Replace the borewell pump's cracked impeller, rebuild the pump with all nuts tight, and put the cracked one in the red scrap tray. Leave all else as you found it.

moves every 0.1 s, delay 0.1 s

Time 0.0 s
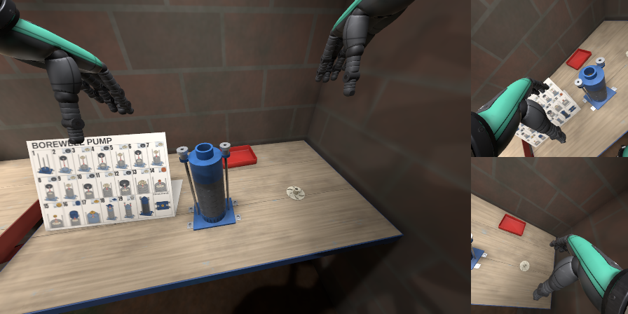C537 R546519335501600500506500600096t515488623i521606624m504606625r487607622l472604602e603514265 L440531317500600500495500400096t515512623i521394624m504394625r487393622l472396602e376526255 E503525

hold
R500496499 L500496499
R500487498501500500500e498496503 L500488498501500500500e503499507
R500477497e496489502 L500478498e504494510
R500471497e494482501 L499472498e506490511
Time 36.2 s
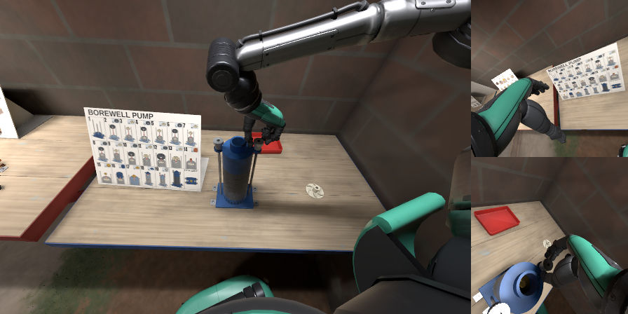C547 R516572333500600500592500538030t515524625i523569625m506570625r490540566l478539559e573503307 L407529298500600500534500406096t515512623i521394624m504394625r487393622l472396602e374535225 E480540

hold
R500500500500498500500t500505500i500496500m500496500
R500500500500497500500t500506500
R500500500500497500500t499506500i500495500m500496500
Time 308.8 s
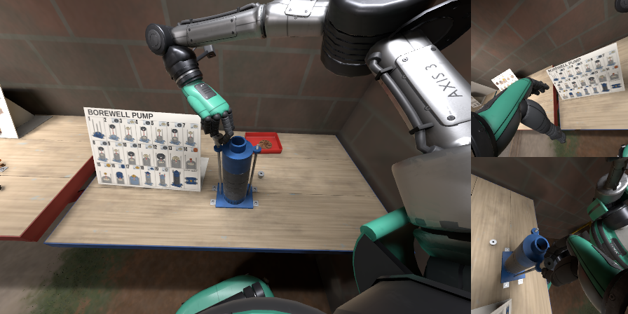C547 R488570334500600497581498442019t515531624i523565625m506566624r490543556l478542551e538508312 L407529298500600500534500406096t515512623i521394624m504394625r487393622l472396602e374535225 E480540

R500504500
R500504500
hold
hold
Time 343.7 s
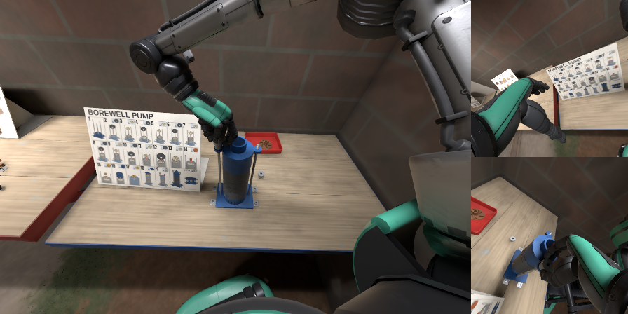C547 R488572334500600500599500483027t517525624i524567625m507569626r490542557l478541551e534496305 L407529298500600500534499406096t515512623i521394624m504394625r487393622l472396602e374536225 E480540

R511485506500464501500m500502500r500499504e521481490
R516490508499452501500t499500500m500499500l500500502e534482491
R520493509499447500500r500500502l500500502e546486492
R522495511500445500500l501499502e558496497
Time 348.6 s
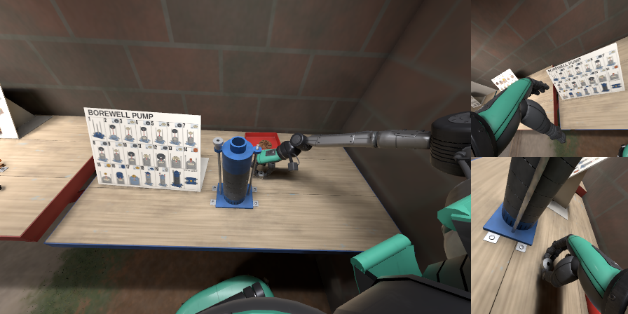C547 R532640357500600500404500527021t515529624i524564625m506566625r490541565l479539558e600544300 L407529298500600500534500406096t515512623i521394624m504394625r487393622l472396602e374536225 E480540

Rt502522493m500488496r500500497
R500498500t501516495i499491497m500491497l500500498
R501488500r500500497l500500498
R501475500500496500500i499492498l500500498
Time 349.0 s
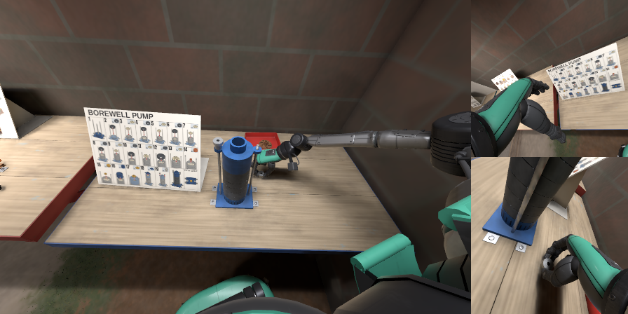C547 R532639357500600500404500528019t515530624i523564625m506565625r490541561l479539555e600543300 L407529298500600500534500406096t515512623i521394624m504394625r487393622l472396602e374536225 E480540

R500459499500478500500r500501497l500501498
R499448499501457500500t502518494i498491497m500490496l500501498e492490508
R498440498501445500500t502521493i498489497m500489496e481487518
R497437497500441500500t502523492i498488496m500487495r499501498l500501499e473486523
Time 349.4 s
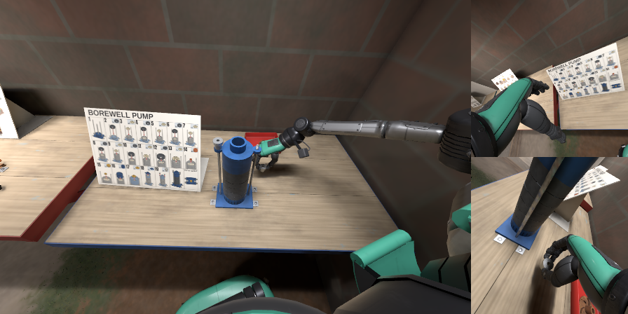C547 R533625357500600500400500499019t515530624i524564625m505565625r490541558l479540552e600540299 L407529298500600500534500406096t515512623i521394624m504394625r487393622l472396602e374536225 E480540

R497436495499439500500t502525491i498487496l500501499e466485526
R495436494499439500500r499501499e462479524
R493437491500439500500r500501499e461477522
R491439488500440499500e463477517
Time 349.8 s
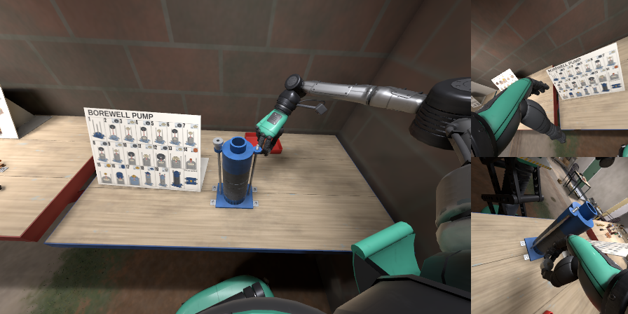C547 R531599355499600501435500424019t515530624i523564625m505565625r490542556l478541551e589533308 L407529298500600500534499406096t515512623i521394624m504394625r487393622l472396602e374536225 E480540

R490445484499444499500e468477512
R488450483499449499500e472470506 Le500500500
R484456477499448499500e472454498
R479458468500444499500e468438490
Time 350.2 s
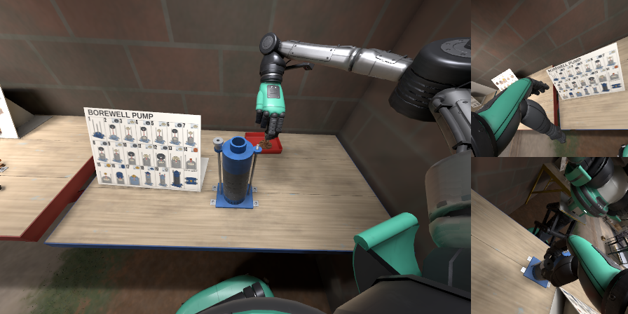C547 R527575349499600501509501400019t515530624i523563625m505565625r490543556l478541551e577523313 L407529298500600500534499406096t515512623i521394624m504394625r487393622l472396602e374536225 E480540

R477471464500446499500e473446486
R479491466499454499500e481470491
R486506476499468499500e488490498
R494508490499484499500
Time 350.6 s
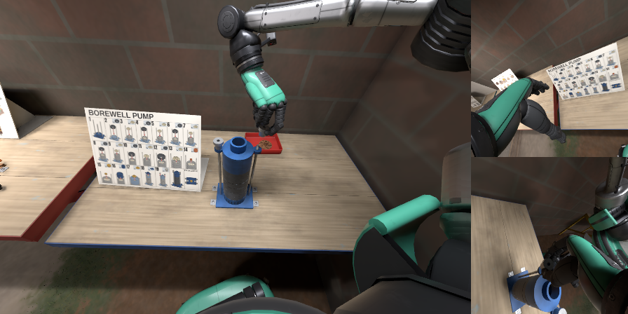C547 R517565335500600500578500437019t515530624i523563625m505565625r490543556l478541551e566503309 L407529298500600500534500406096t515512623i521394624m504394625r487393622l472396602e374536225 E480540

R499506498
hold
hold
hold
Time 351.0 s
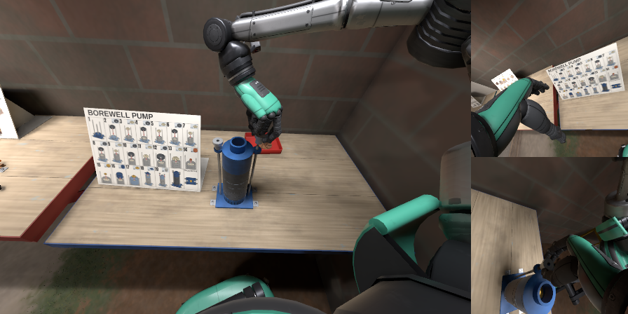C547 R516567333500600500583500444019t515530624i523563625m505565625r490543556l478541551e565503309 L407529298500600500534499406096t515512623i521394624m504394625r487393622l472396602e374536225 E480540

hold
R499502501501500498500
R499505501502500496500
R499506500
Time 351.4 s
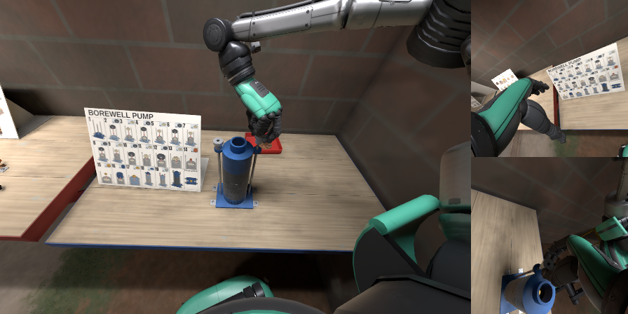C547 R516567333501600500583499444019t515530624i523563625m505565625r490543556l478541551e565503309 L407529298500600500534500406096t515512623i521394624m504394625r487393622l472396602e374536225 E480540

R499506500
R500505500
R501505500
hold
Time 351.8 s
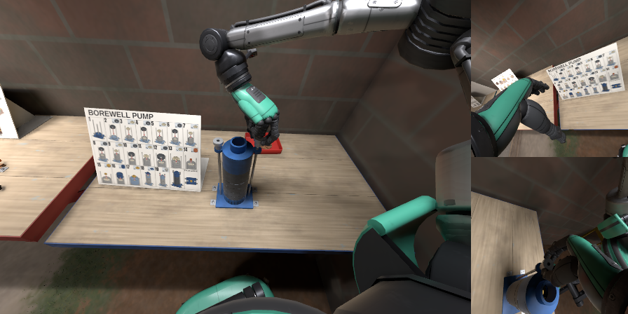C547 R516570334504600502583498444019t515530624i523563625m505565625r490543556l478541551e563504310 L407529298500600500534500406096t515512623i521394624m504394625r487393622l472396602e374536225 E480540

hold
hold
R500501499
R500503499
R500504500
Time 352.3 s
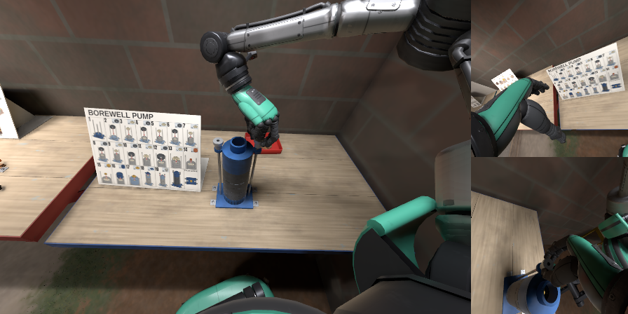C547 R516571334504600502583498444019t515530624i523563625m505565625r490543556l478541551e563505310 L407529298500600500534500406096t515512623i521394624m504394625r487393622l472396602e374536225 E480540

R500503500
R500502500
hold
Rt501525491
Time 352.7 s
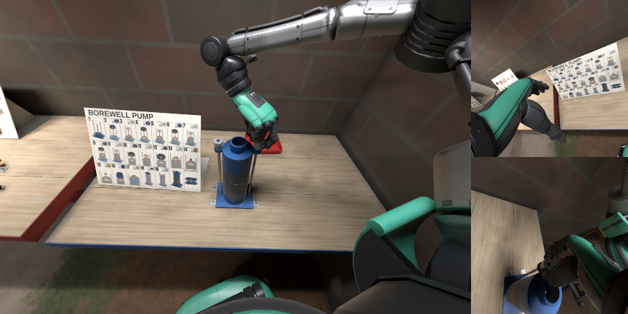C547 R516572334504600502583498444019t515530624i523563625m505564625r490543556l478541551e563505311 L407529298500600500534500406096t515512623i521394624m504394625r487393622l472396602e374536225 E480540

hold
R500500500500502499500
R500500500500512499500e499498499
R500500500500524500500
R500500500500540500500
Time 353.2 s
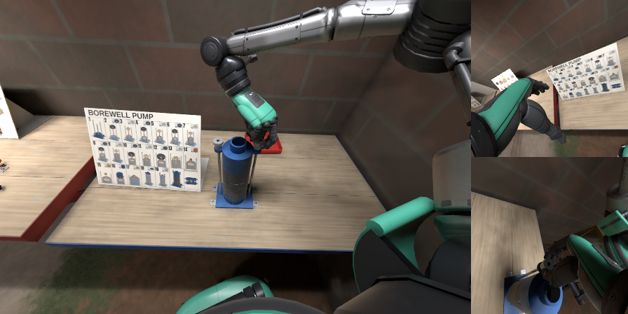C547 R516572334505600501578497438019t514530624i523563625m505565625r490543556l478541551e563505311 L407529298500600500534500406096t515512623i521394624m504394625r487393622l472396602e374536225 E480540

R500500500500552500500
R500500500500558500500e530518500
R501499500500559500500e541525497
R501499500500560500500e548527491
